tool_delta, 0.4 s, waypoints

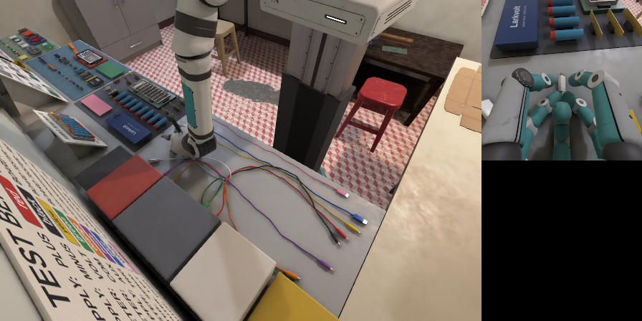R -275 655 588, -57 58 58, 75 66 8, 24, tips 0 -29 146, 28 -9 147, 5 8 146, 12 -17 93, -8 -2 146. Base. Camera 669, -2 80 60, 100 3 0

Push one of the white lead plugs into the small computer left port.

R500499500500500500498i500500500m495499499r500500500l503504499 B500500500
